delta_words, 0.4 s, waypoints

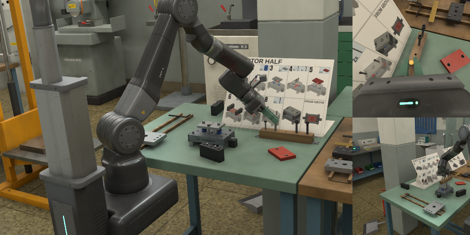R 324 574 1620, 69 72 -10, -13 -1 -99, 12. Base. Camera 652, -3 31 95, 100 8 0

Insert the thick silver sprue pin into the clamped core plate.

R left 4 up 34 tipaway 0 close 12
